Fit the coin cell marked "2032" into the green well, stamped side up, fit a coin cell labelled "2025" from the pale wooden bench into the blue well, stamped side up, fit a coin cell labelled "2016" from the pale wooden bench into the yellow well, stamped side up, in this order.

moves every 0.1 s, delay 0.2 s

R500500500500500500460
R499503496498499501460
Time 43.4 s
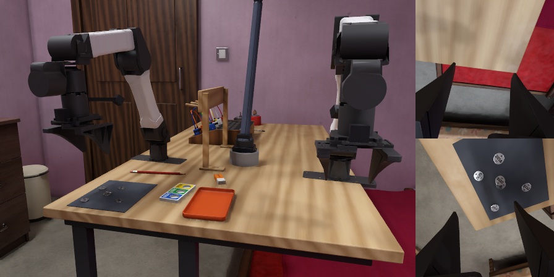C512 R429549445502600502594499466075 L568550393500600502594501465075

R498508489495497503460
R496519480491494506500
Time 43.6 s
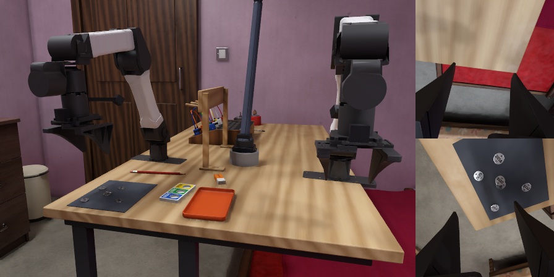C512 R429549444501600502594499467075 L568550393500600502594501465075

R496531470487492508500
R497537468487491508500
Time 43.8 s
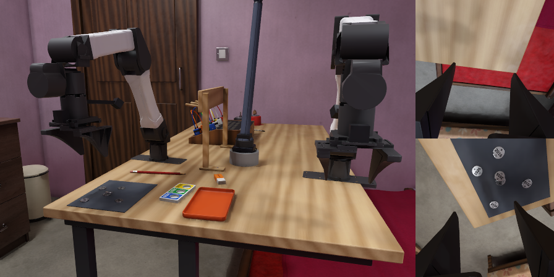C512 R428553440498600497595501469075 L568550393500600502594501465075

R496538472489492507473
R497528481492494506500
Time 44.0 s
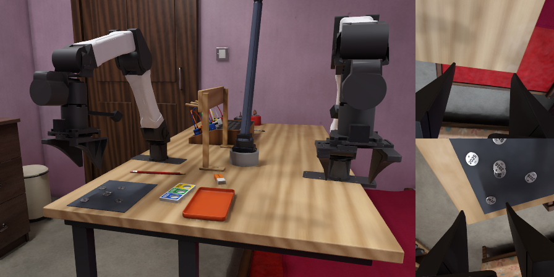C512 R427561434493599487597504475035 L568550393500600502594501465075

R498517488493496504500
R500513496497497502500
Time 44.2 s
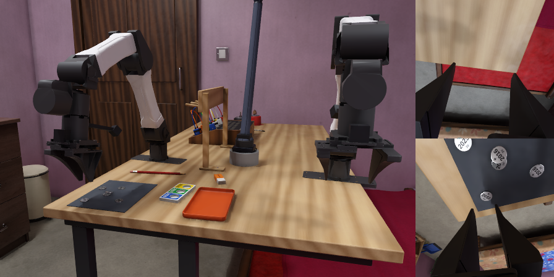C512 R426565429489597480597506478028 L568550393500600502594501465075

R501515502501498501500
R501513502
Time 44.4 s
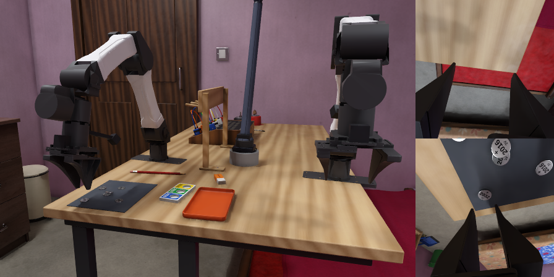C512 R426568428488597477598507479028 L568550393500600502594501465075

hold
R501507501
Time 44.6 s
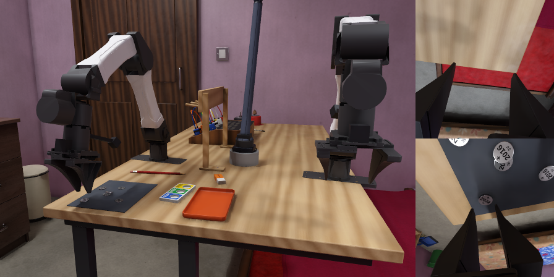C512 R426570428488597478598507480028 L568550393500600502594501465075

hold
hold
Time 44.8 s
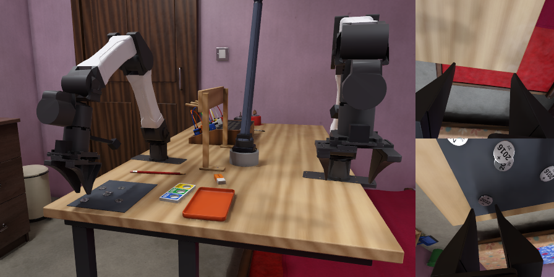C512 R426570428488597477598507480028 L568550393500600502594501465075

R501506501502500500500
R502509500501501500500
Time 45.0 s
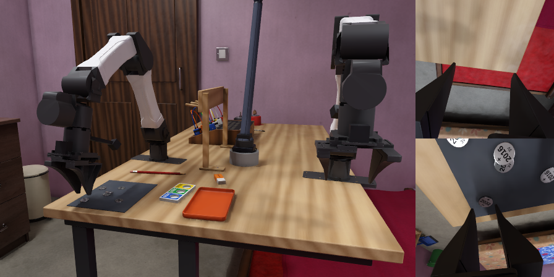C512 R426570428488597477598507480028 L568550393500600502594501465075

R503510499
R503510500
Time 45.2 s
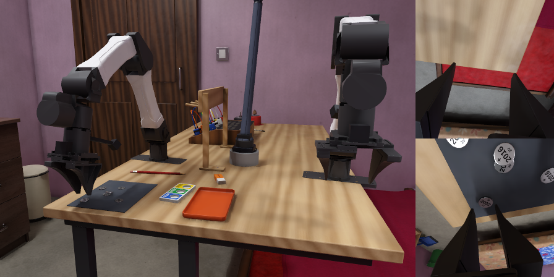C512 R426571428488597478598507479028 L568550393500600502594501465075

R502511501
R502511502502501500500
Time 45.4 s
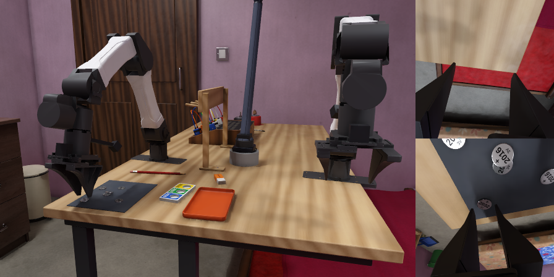C512 R426572428488597477597507479028 L568550393500600502594501465075

R502510501
R501510501
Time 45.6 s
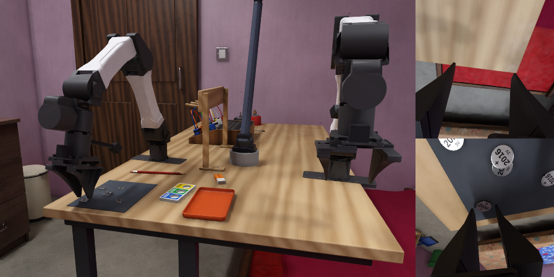C512 R427573428488597477597507479028 L568550393500600502594501465075

R501509501501500500500
hold
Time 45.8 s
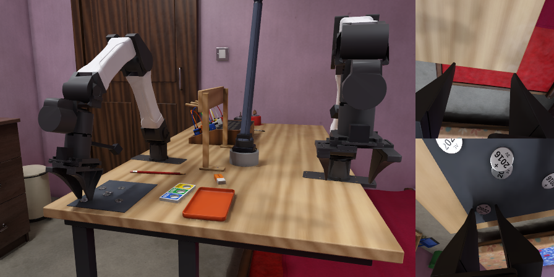C512 R427574428488597478597507478028 L568550393500600502594501465075

R501507502501500500496
hold
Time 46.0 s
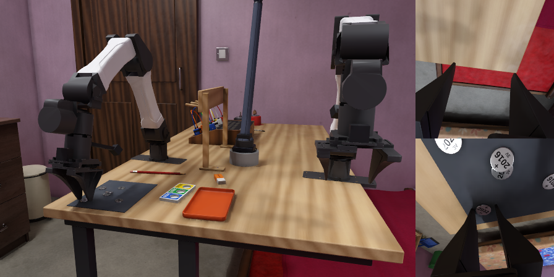C512 R427574428488597478597507478028 L568550393500600502594501465075

R501507502501500500496
hold
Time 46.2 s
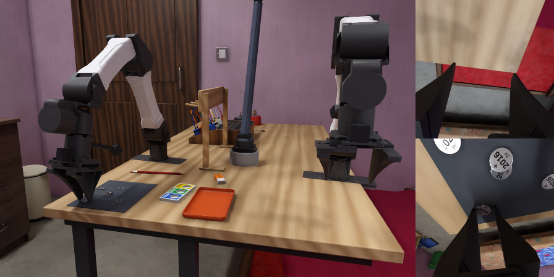C512 R427574428489597477597506478024 L568550393500600502594501465075

R501507502501500501497
hold
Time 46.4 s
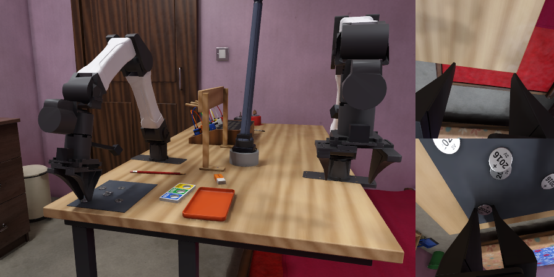C512 R427574428489597477597506478020 L568550393500600502594501465075

R500507502501500500496
hold
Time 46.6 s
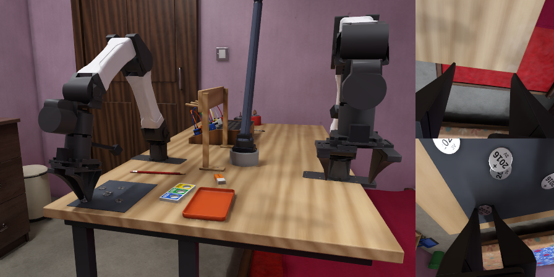C512 R427574428489597477597506478019 L568550393500600502594501465075

R501507502
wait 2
R504495500500500501500
R509483499499500501500
R523476502501495501500
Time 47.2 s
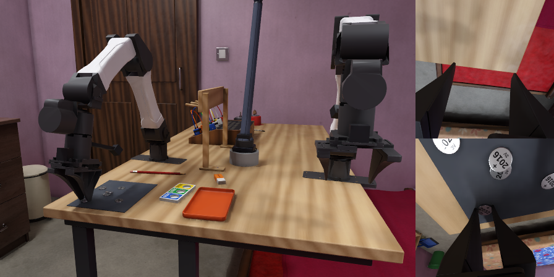C512 R427574428489597477597506478019 L568550393500600502594501465075

R536474504502490501500
R546477505502487501500
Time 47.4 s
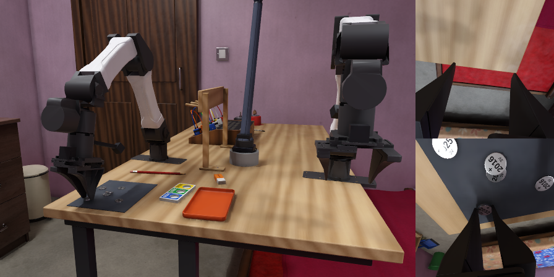C512 R431572429489597480598507480019 L568550393500600502594501465075

R550482507503486501500
R552492510506486501500
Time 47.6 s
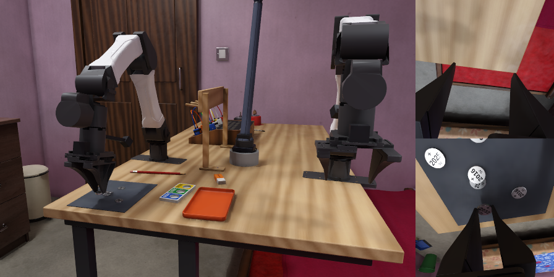C512 R440568430491598481599507489019 L568550393500600502594501465075

R553501514509486500500
R553502514509486500500
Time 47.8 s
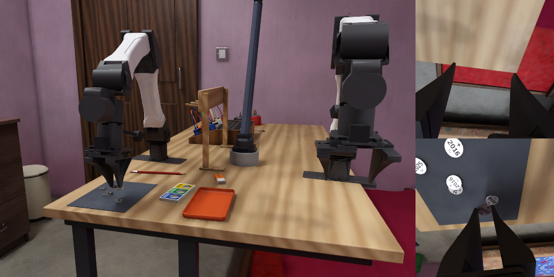C512 R450567432493599484600507499019 L568550393500600502594501465075

R552502512508486500500
R550503511507487500500
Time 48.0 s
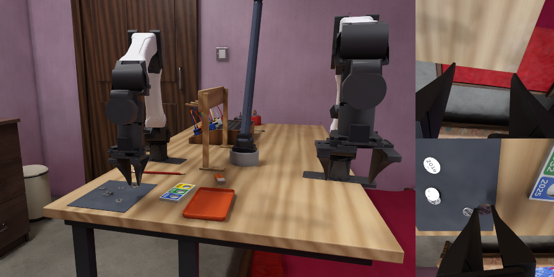C512 R461567434495599489599506509019 L568550393500600502594501465075

R545504511506488500500
R539505509506490500500
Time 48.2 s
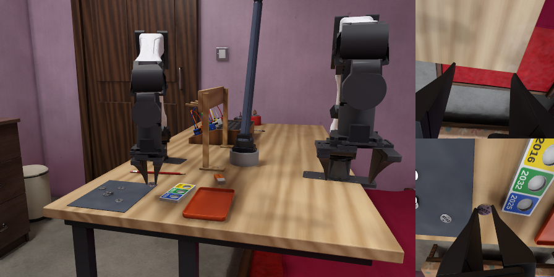C512 R470567436496600493598505519019 L568550393500600502594501465075

R533506507505492500500
R523506503503495500500
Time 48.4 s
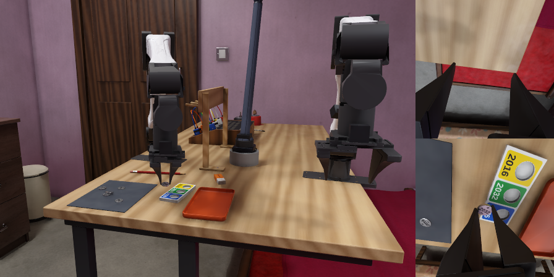C512 R478568438496600496596504527019 L568550393500600502594501465075

R515507501501496500500
R508509501501498500500
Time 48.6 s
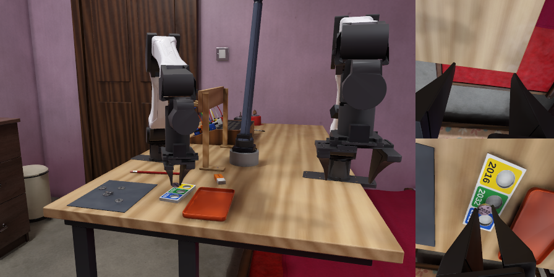C512 R483569439496600498595504530019 L568550393500600502594501465075

R502511503
hold
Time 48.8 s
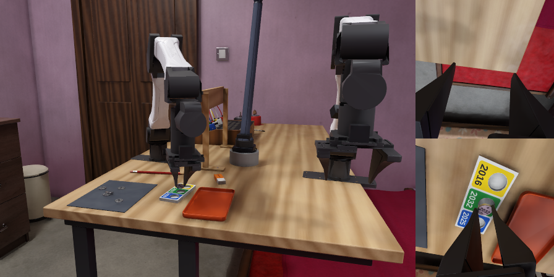C512 R484570439496600498595504532019 L568550393500600502594501465075

R501507504
hold
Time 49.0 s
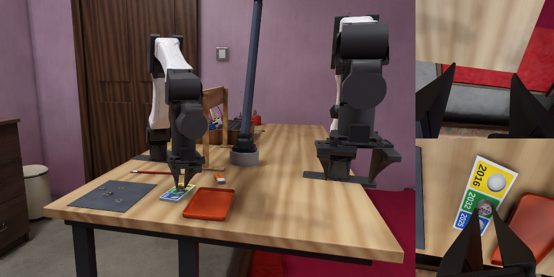C512 R484571439496600498595504532019 L568550393500600502594501465075

hold
R501505501501498500500
R501507500501495499500
R502508500501494499500
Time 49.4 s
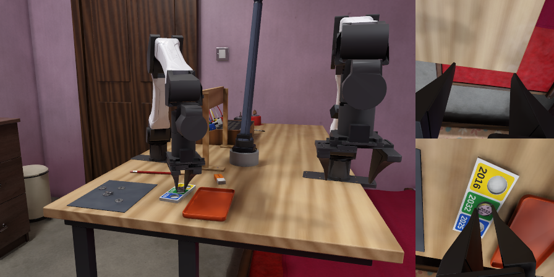C512 R484571439496600498595504532019 L568550393500600502594501465075

R502508501502495499500
R502507501502497499500
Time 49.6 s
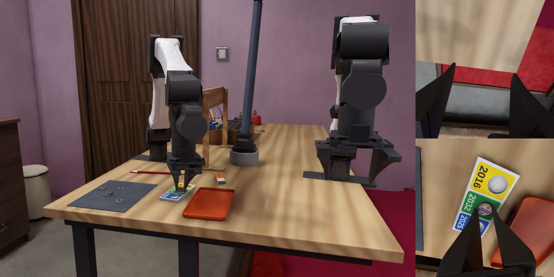C512 R484572439497600498593503535019 L568550393500600502594501465075

R502507501
hold
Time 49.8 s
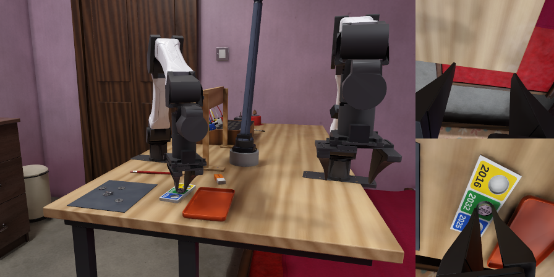C512 R484572439498600498593503538019 L568550393500600502594501465075

R501507501
hold
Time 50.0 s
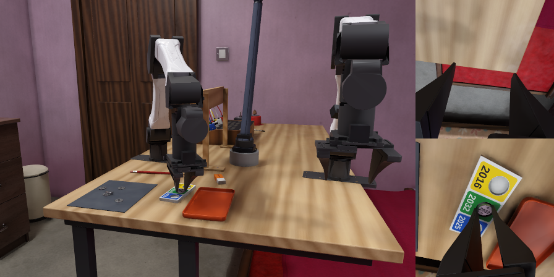C512 R484572438498600498592503538019 L568550393500600502594501465075

hold
R502507501501498500510
hold
R501502500500502499500
R500494498499507498500
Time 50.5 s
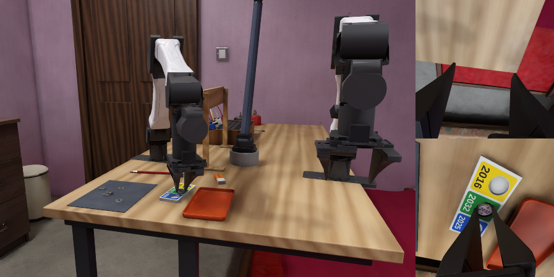C512 R484572438497600498592503539029 L568550393500600502594501465075

R496488498497508498500
R490485498496505499492
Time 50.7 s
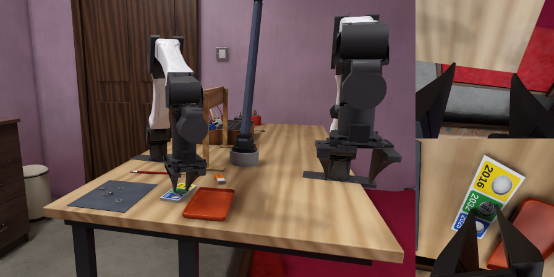C512 R484572438497600498593503537029 L568550393500600502594501465075

R477484500494504499500
R461486503493505499506
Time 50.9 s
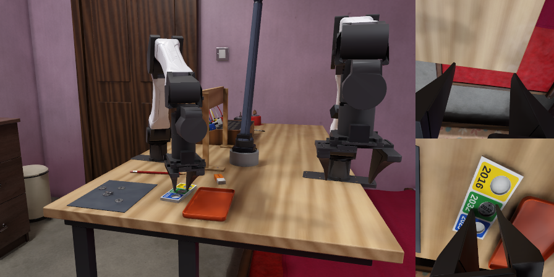C512 R483571439498600498594503533029 L568550393500600502594501465075

R448489507492506499500
R443492508492506499500
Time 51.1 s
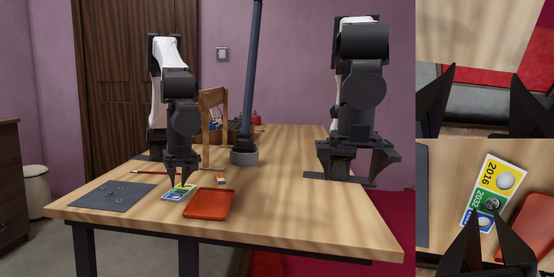C512 R478569439498600494595504530021 L568550393500600502594501465075

R443495510493505499500
R441496511493505499500
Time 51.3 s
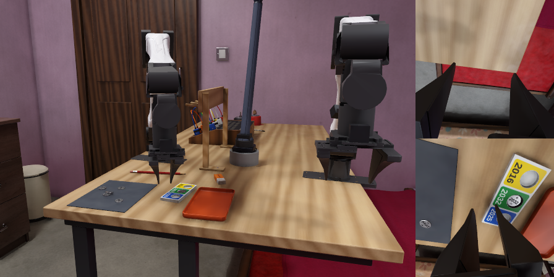C512 R467567440498599489597505525028 L568550393500600502594501465075

R443498511493505499500
R446500511493505499500
